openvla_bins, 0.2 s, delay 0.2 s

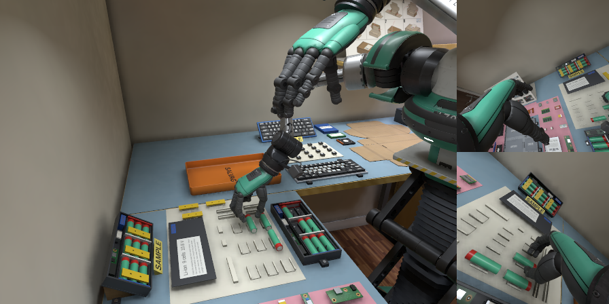R 61 175 804, 3 91 41, -98 12 -18, 26, tips 15 26 125, 24 67 125, 6 67 125, -10 40 66, -22 39 59. L 129 -80 467, 3 91 41, 90 -20 39, 96, tips 15 12 123, 21 -106 124, 4 -106 125, -13 -107 122, -28 -104 102. Base. Camera 531, -3 -91 -41

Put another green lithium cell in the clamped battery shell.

128 131 129 128 128 128 68 128 128 128 128 128 128 128 128 128 128 128 128 128 128 128 128 128 128 128 128 128 255 128 128 128 128 128 128 128 128 128 128 128 128 128 128 128 128 128 128
